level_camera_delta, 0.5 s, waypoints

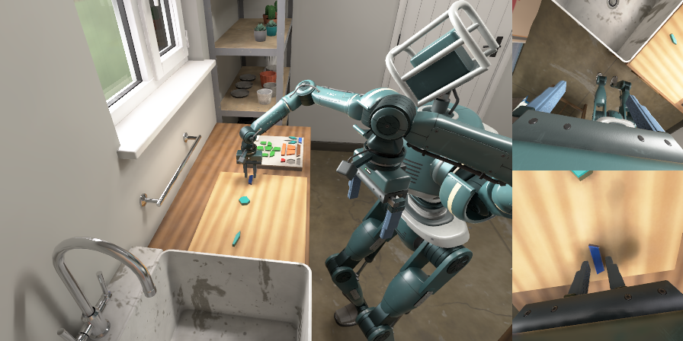R -49 841 1146, 1 100 0, -99 1 10, 29. L 217 436 461, 0 100 0, -27 0 96, 110. Base. Camera 887, -2 58 81, 100 3 0

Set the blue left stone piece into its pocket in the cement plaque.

R500516500500499500500 L500500500 B500500500
